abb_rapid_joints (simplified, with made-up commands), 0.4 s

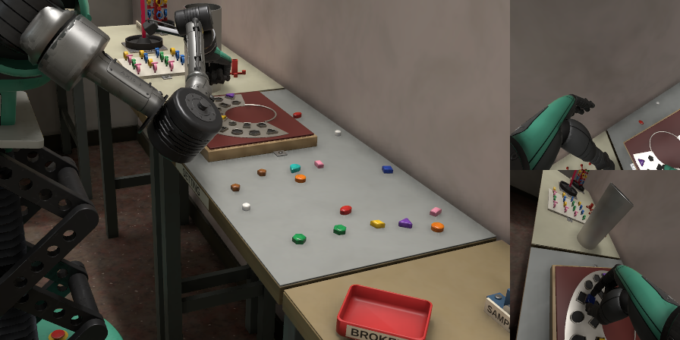R joints 58 22 -62 111 43 -74 20, 446 83 63, 1 2 -100, 62 79 2, 6, tips 15 31 125, 16 59 126, 6 44 69, -10 41 61, -22 40 55. L joints 104 29 -56 86 60 -103 45, 587 119 371, 0 0 -100, -100 0 0, 96, tips 15 12 123, 21 -106 124, 4 -106 125, -13 -107 122, -28 -104 102. Torso joints 217. Base. Camera -35 -1288 563, 37 83 -42, 92 -39 3
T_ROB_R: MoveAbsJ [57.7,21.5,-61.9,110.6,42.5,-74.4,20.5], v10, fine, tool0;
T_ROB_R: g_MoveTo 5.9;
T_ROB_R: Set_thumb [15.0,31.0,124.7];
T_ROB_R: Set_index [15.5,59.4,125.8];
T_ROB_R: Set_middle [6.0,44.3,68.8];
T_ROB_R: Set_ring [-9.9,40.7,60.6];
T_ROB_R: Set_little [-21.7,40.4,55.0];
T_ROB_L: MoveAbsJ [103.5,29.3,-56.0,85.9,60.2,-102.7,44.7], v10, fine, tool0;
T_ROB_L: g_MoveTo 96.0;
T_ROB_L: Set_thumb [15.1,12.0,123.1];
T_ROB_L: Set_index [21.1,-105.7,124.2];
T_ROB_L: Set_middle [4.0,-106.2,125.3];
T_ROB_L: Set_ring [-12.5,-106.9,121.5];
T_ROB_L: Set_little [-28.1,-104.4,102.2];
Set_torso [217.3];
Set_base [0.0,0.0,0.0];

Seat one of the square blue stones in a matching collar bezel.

T_ROB_R: MoveAbsJ [57.4,20.2,-62.9,110.1,42.3,-74.0,19.8], v40, fine, tool0;
T_ROB_R: g_MoveTo 0.0;
T_ROB_R: Set_thumb [15.1,36.5,123.0];
T_ROB_R: Set_index [16.0,54.3,124.4];
T_ROB_R: Set_middle [5.9,43.9,68.9];
T_ROB_R: Set_ring [-10.0,40.8,60.3];
T_ROB_R: Set_little [-21.4,40.4,55.0];
Set_base [0.0,0.1,0.0];
